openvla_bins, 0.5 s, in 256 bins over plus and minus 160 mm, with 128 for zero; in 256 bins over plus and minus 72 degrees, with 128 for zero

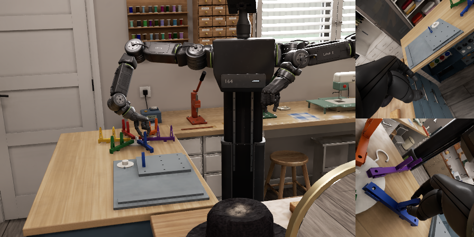R -155 76 1736, 20 98 8, 91 -22 34, 5, tips 11 28 104, 13 54 105, 6 38 53, -9 36 47, -18 35 43. L 339 -34 1361, 4 97 24, 95 -11 29, 12, tips 13 -22 105, 12 -57 106, 6 -37 62, -9 -33 56, -18 -33 50. Base. Camera 557, -4 -97 -24

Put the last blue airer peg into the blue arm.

130 107 85 127 132 129 33 129 125 128 128 129 128 128 126 133 128 126 133 128 126 132 128 128 128 128 128 128 37 128 128 128 128 128 128 128 128 128 128 128 128 128 128 128 128 128 128
